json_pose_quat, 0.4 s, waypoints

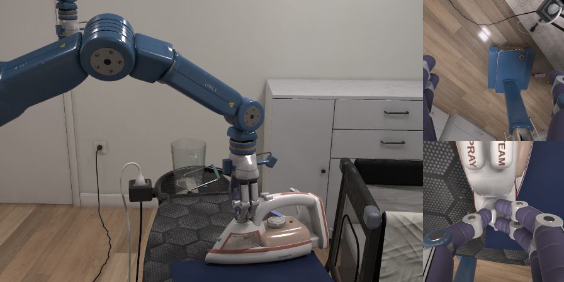R 549 -543 991, 0 0 -100, -35 -94 0, 1, tips 0 -10 145, 12 9 146, -12 8 146. L 544 228 1242, 0 0 -100, 0 -100 0, 126, tips 0 75 145, 12 -74 147, -12 -74 147. Camera -176 -1224 1472, 65 70 -30, 73 -68 1
{"right": {"position": [0.549, -0.543, 0.991], "rotation": [0.001, 0.984, -0.178, 0.000], "gripper": 0.001, "thumb": [0.000, -0.010, 0.145], "index": [0.012, 0.009, 0.146], "middle": [-0.012, 0.008, 0.146]}, "left": {"position": [0.544, 0.228, 1.242], "rotation": [0.001, 1.000, 0.000, 0.000], "gripper": 0.126, "thumb": [0.000, 0.075, 0.145], "index": [0.012, -0.074, 0.147], "middle": [-0.012, -0.074, 0.147]}}

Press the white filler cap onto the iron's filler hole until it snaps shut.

{"right": {"position": [0.551, -0.543, 0.983], "rotation": [-0.002, 0.984, -0.179, -0.003], "gripper": 0.000, "thumb": [0.000, -0.008, 0.143], "index": [0.012, 0.007, 0.145], "middle": [-0.012, 0.006, 0.145]}, "left": {"position": [0.547, 0.225, 1.240], "rotation": [0.000, 1.000, 0.000, -0.002]}}
